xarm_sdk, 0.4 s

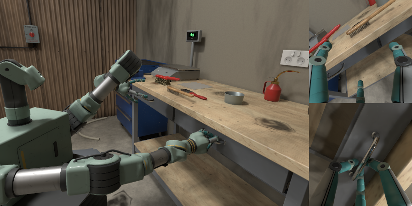R 656 377 54, 55 83 -9, 6 6 100, 10, tips 0 -15 147, 10 6 146, -10 6 146. L 226 611 160, 76 57 -30, 60 -80 0, 142, tips 0 82 147, 71 -41 147, -71 -41 147. Camera 614 -419 447, -27 91 -30, 96 29 3
right.set_servo_cartesian([656.5, 377.1, 53.5, 95.0, -1.0, 146.2])
right.set_gripper_position(59)
right.move_thumb(0.0, -14.5, 146.5)
right.move_index(10.5, 6.1, 146.5)
right.move_middle(-10.5, 6.1, 146.5)
left.set_servo_cartesian([225.8, 611.3, 159.9, -180.0, -72.3, 36.6])
left.set_gripper_position(850)
left.move_thumb(0.0, 82.0, 146.6)
left.move_index(71.1, -41.1, 146.5)
left.move_middle(-71.1, -41.1, 146.5)

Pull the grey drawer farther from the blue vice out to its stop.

right.set_servo_cartesian([655.5, 375.9, 55.4, 95.0, -1.0, 146.2])
right.set_gripper_position(0)
right.move_thumb(0.0, -6.5, 146.6)
right.move_index(4.4, 2.4, 146.9)
right.move_middle(-4.4, 2.4, 146.9)
left.set_servo_cartesian([225.8, 611.1, 160.0, -179.9, -72.4, 36.6])
